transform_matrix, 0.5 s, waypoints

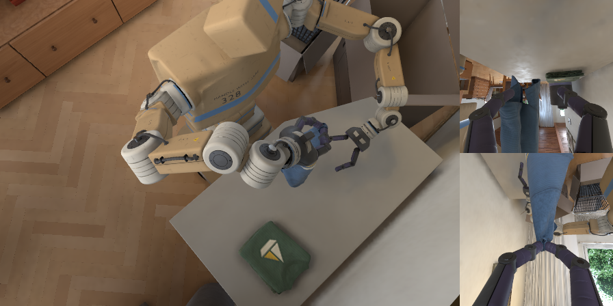R 417 -43 1271, 9 81 -58, -99 10 -1, 0, tips 0 4 144, 0 20 145. L 476 101 852, -9 -84 -53, 99 -11 0, 73, tips 0 44 146, 0 -46 147. Base. Camera 464 -358 1941, -22 17 -96, 65 76 -2
right matrix: -0.055 -0.995 0.087 0.417 -0.575 0.103 0.812 -0.043 -0.816 -0.005 -0.577 1.271; gripper: 0.000; thumb: 0.000 0.004 0.144; index: 0.000 0.020 0.145
left matrix: 0.053 0.994 -0.091 0.476 0.525 -0.106 -0.845 0.101 -0.850 -0.003 -0.527 0.852; gripper: 0.073; thumb: 0.000 0.044 0.146; index: 0.000 -0.046 0.147
base: 0.000 0.000 0.000

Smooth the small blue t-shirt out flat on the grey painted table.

right matrix: -0.056 -0.995 0.087 0.417 -0.574 0.103 0.812 -0.043 -0.817 -0.004 -0.577 1.271; thumb: 0.000 0.020 0.133; index: 0.000 -0.009 0.132
left matrix: 0.049 0.995 -0.092 0.473 0.436 -0.104 -0.894 0.047 -0.899 0.004 -0.438 0.816; gripper: 0.057; thumb: 0.000 0.036 0.146; index: 0.000 -0.036 0.147
